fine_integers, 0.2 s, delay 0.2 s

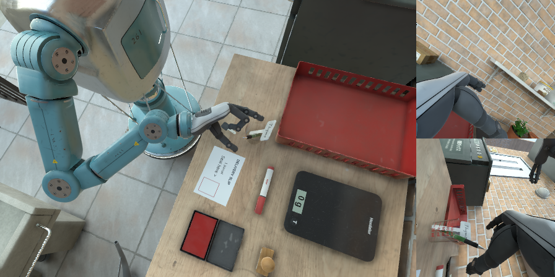R 528 -209 120, 86 -10 -49, 38 77 51, 59, tips 15 -3 125, 15 99 125, 6 44 74. L 474 14 412, 35 -93 -15, -94 -34 -5, 96, tips 15 12 123, 21 -106 124, 4 -106 125. Camera 557 -419 679, -19 28 -94, 93 35 -9
52773,-20901,12048,7690,19576,3104,5924,1528,-273,12471,1507,9930,12516,595,4372,7415,47380,1443,41213,15786,-11517,14089,9600,1514,1192,12311,2123,-10561,12426,407,-10614,12531

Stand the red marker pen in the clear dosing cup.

54551,-25457,13671,9788,21122,4023,3478,1519,1457,12469,1502,8171,12579,571,4382,7396,47374,1443,41210,15790,-11516,14091,9600,1514,1192,12312,2123,-10561,12426,407,-10614,12531
